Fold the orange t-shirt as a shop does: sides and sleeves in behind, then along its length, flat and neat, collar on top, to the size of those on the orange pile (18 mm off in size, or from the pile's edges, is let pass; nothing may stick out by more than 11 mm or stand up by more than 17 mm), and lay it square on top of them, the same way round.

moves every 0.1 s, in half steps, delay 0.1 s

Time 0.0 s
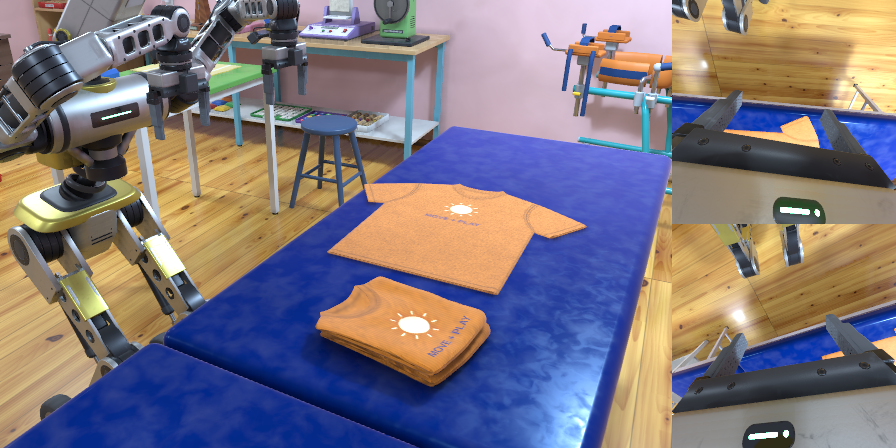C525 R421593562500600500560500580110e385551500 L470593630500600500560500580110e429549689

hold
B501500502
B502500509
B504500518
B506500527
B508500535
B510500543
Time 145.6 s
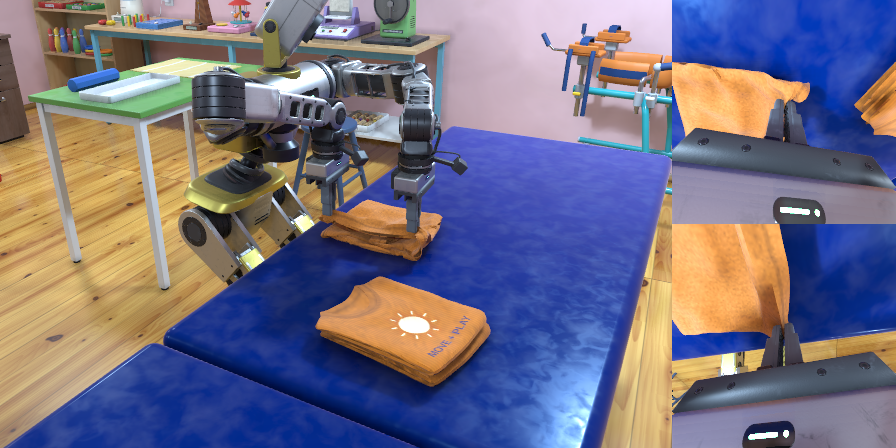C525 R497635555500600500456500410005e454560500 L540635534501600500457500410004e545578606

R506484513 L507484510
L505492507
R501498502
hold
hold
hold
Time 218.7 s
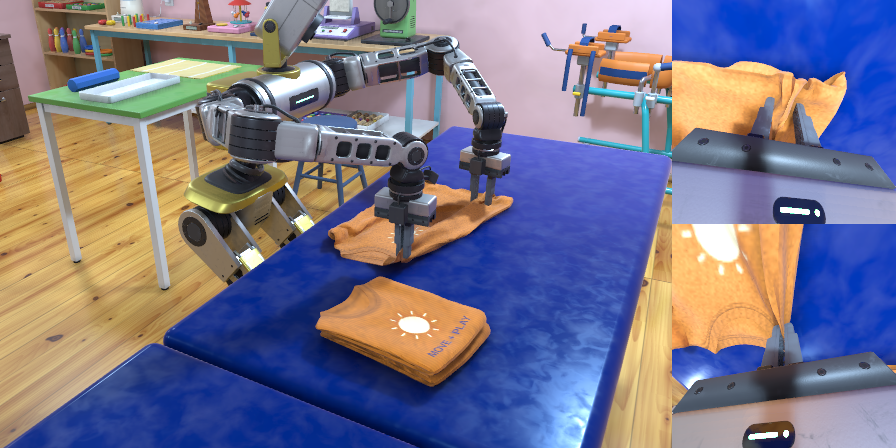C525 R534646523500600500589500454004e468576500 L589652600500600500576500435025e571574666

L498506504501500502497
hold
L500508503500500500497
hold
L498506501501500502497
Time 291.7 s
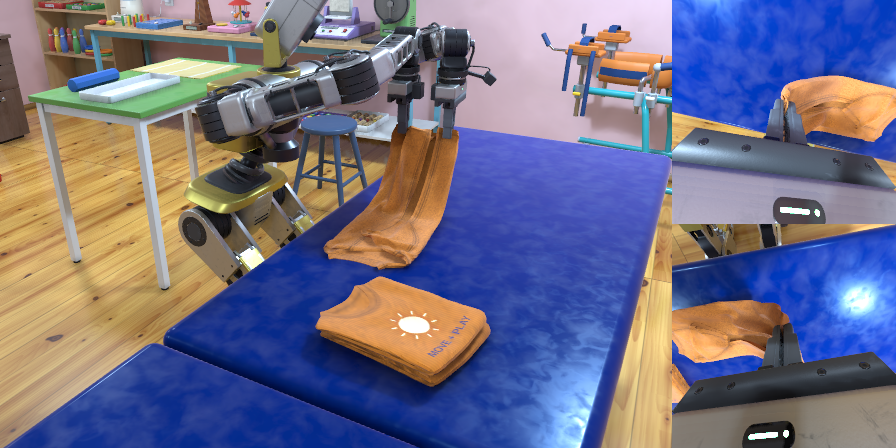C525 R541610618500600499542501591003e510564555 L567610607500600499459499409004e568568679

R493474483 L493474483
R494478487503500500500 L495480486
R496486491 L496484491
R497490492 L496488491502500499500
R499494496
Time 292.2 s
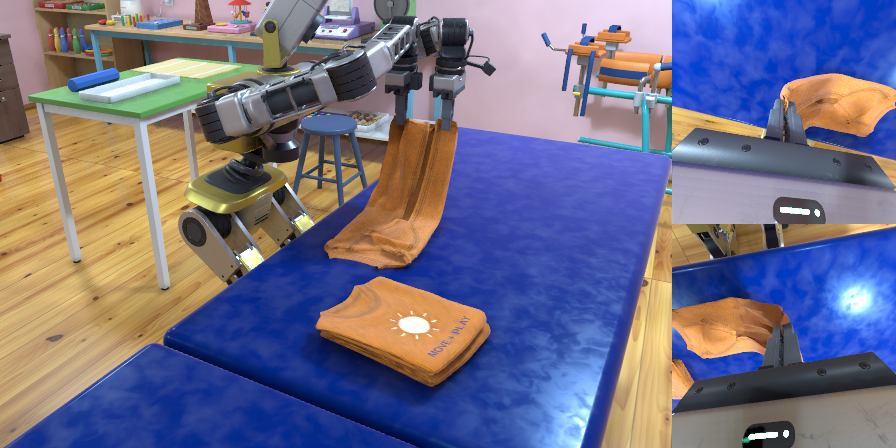C525 R539605615500600501542500591003e508562551 L565605604500600500459500409004e567564675

R499498498
hold
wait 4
R503500508502500499500 L503498508
R508498514 L506498515503500500500
R512498524503500498500 L510498525
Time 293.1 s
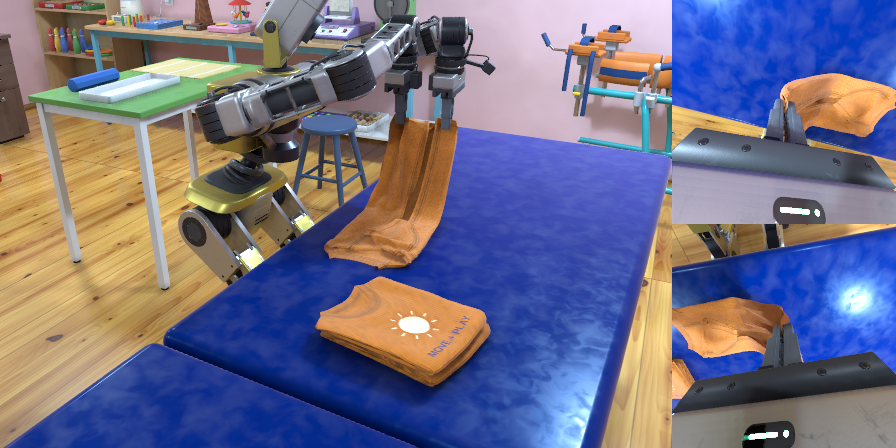C525 R539604616500600501542499591003e508562552 L566605605500600500459501409004e567564676

R514498530503500498500 L514498530503500498500
R513496532505500497500 L515496531505500497500
R513496532505500497500 L515496531505500497500
R515496531505500497500 L514498530506500498500
R514498530503500498500 L514498530
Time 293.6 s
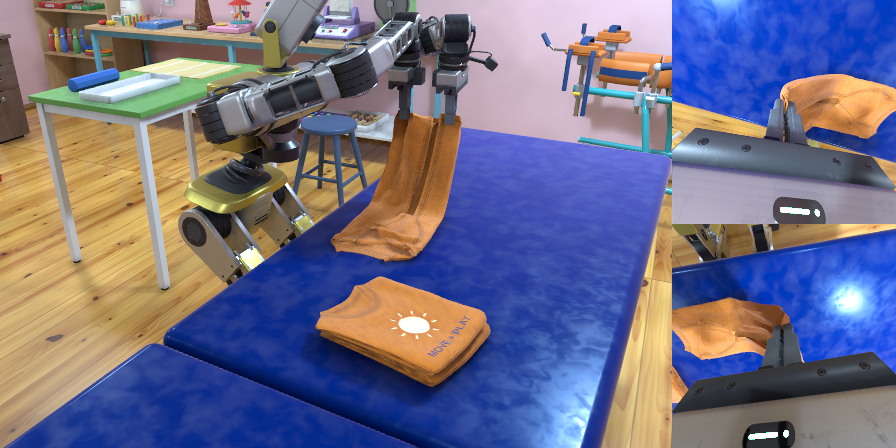C525 R543604623502600504542495591003e510562559 L569604612502600504459505409004e566565681

R510498525503500498500 L511496526503500498500
R508498519 L508496519e494496516
R505498511502500499500 L504498509502500499500e496494508
R502500503
hold
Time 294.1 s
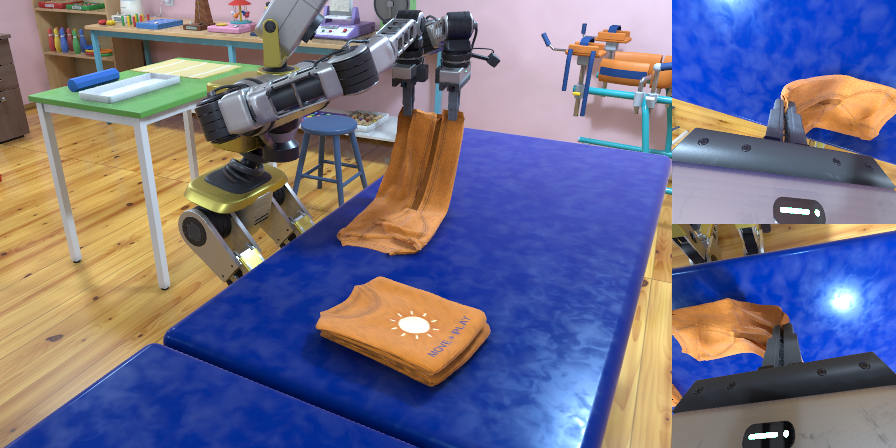C525 R545603628503600506542493591003e510562563 L572603617503600506459507409004e565565684

hold
hold
R497498492 L497500495
R494496485 L492498486
R488494476498500501500 L487494475
R485494469 L484494467498500501500
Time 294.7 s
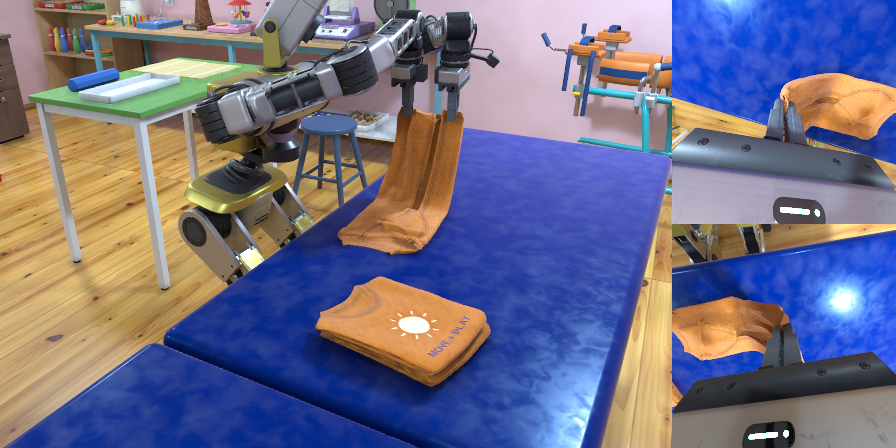C525 R544602626503600506542493591003e510562560 L570603615503600506459507409004e566564681

R481494462498500501500 L483494463
R480496458 L481496459497500502500
R480496458497500502500 L480496458
R480496458 L480496458
R478498459 L480498458498500501500e501486463
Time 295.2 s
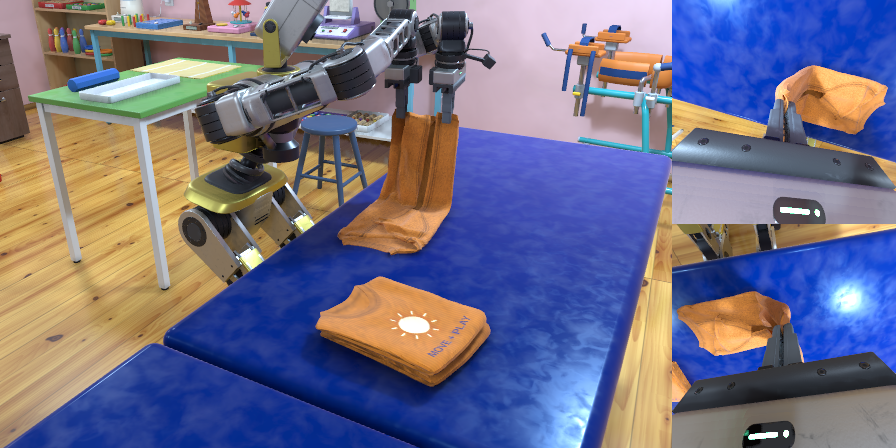C525 R539601615502600504542495591003e507561549 L565601604502600505459505409004e567562672

R480500458 L480500458e499486464
R481502459501500502500 L480500458499500498500
R481504459503500500500 L481504459503500498500
R481504459505500497500 L481506459505500497500
R481506459505500497500 L481508459505500497500
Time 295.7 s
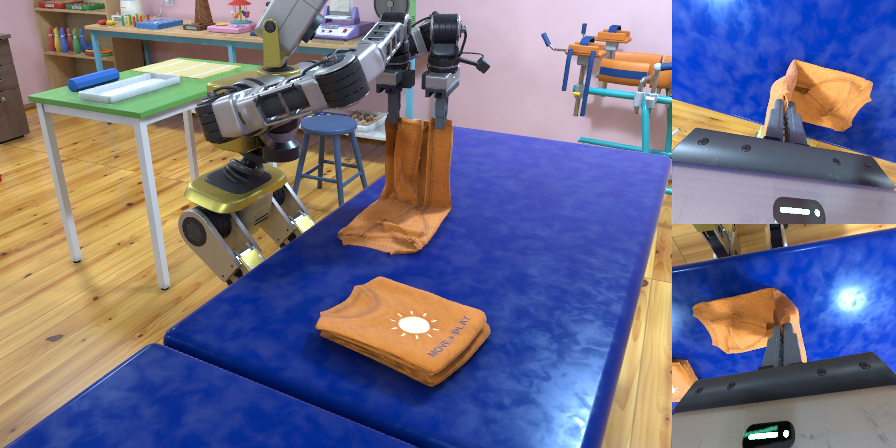C525 R533602604503600506542493591003e503563536 L560602593503600506459507409004e567559660

R482508464504500499500 L483506463503500498500
R484508467504500499500 L484508467503500498500
R489506474 L487506475
R492504481502500499500 L492506481502500499500
hold
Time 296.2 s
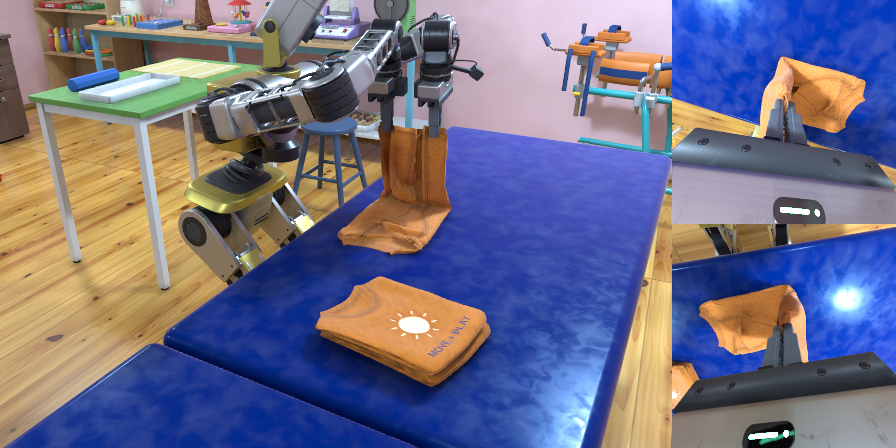C525 R530604596505599509542489590003e499566527 L556604585505599509459510409004e565559651

R499502498
hold
hold
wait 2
R498500494 L497500495503500500500e494490492
R494502487502500499500 L494502487e493492483
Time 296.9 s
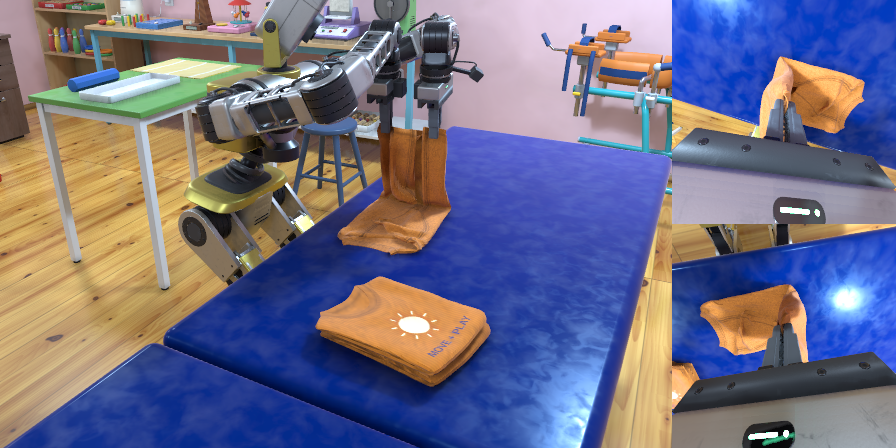C525 R529604596505599509542489590003e498566526 L556604585505599509459510409004e565558650

R491506480503500498500 L489506478503500498500
R490508475504500499500 L489508474
R487510468504500499500 L487512468503500498500
R483514463503500498500 L483514463503500498500
R481518459503500498500 L481518459505500497500
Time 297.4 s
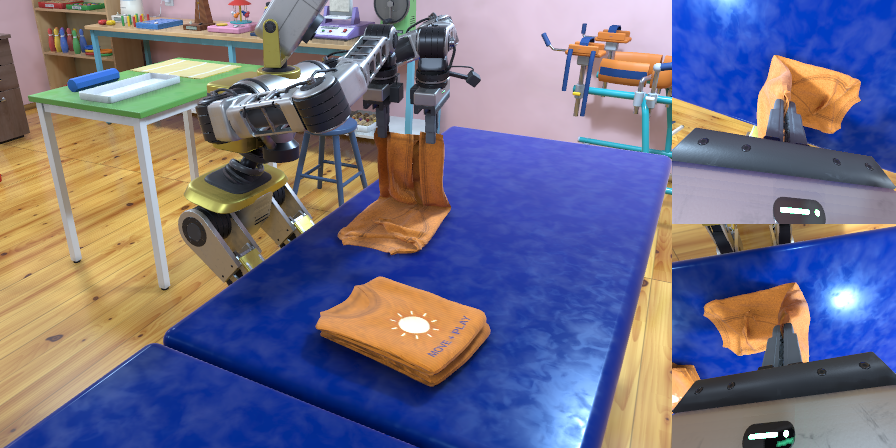C525 R526606589506599512541486590003e493570518 L553606578506599512459514410004e563558641

R479520461504500499500 L481520459505500497500
R482522461506500498500 L482522461506500498500
R483524463506500498500 L483524463
R485526464505500497500e457520464 L483526463503500498500e480506455
R486530466505500497500 L485530464505500497500e478506455
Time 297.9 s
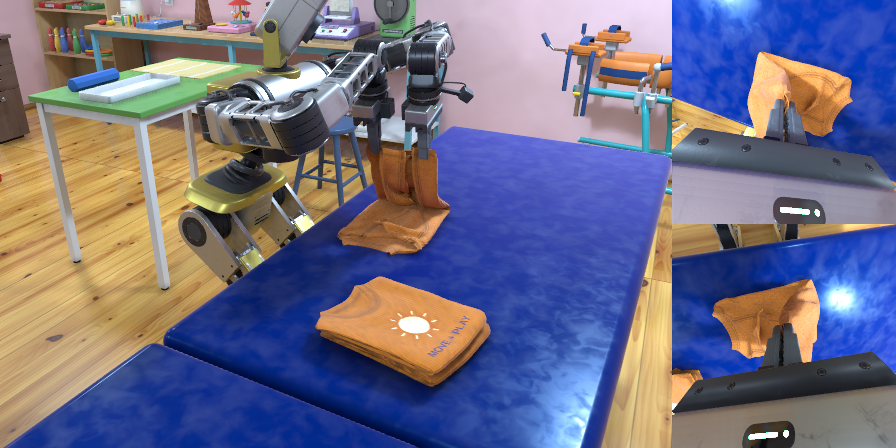C525 R522612579508598517541481589003e482577507 L548612568508598517459518410004e558561628

R484532467505500497500 L485532464505500497500
R486536466506500498500 L486536466505500497500
R485536469506500498500 L485536469505500497500
R485538469 L485536469505500497500
R486538470503500498500 L485536469503500498500
